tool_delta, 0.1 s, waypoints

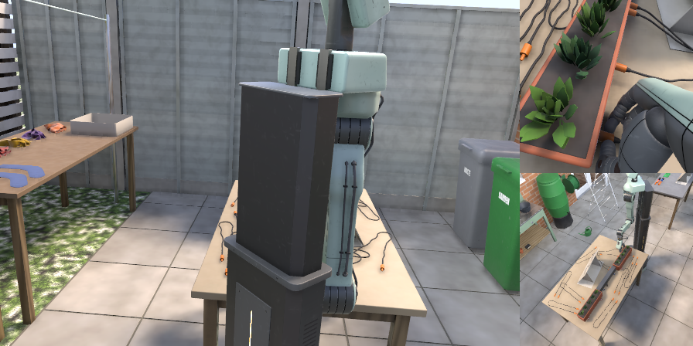R 136 777 1330, -35 89 -28, 22 37 90, 2, tips 19 40 128, 24 70 131, 8 54 75, -13 52 67. Base. Camera 803, 1 30 96, 100 -5 0

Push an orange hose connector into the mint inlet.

R500500493500500500504t499495500i499505499m500500501r500500501 B500500499
